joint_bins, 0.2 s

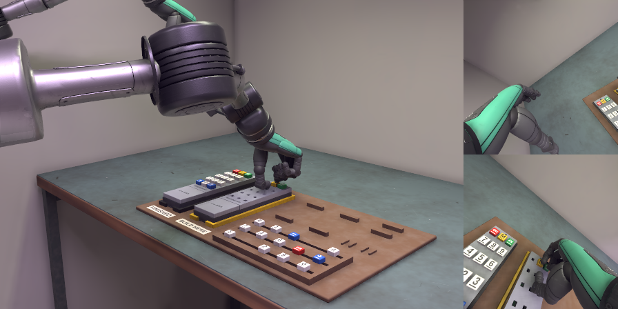R joints 109 28 -114 71 70 -47 59, 709 -139 32, 3 2 -100, 100 -3 3, 7, tips 18 31 106, 19 61 104, 7 44 73, -10 39 64, -22 40 58. L joints 116 24 -80 61 71 -80 37, 698 126 281, 0 0 -100, -100 0 0, 96, tips 15 12 123, 21 -106 124, 4 -106 125, -13 -107 122, -28 -104 102. Torso joints 180. Base. Camera -55 -800 378, 67 69 -26, 71 -70 -1

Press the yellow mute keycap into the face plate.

128 128 128 128 128 128 128 27 128 127 128 128 132 130 128 128 128 128 129 129 128 127 128 128 128 128 128 128 128 128 255 128 128 128 128 128 128 128 128 128 128 128 128 128 128 128 128 128 128 128
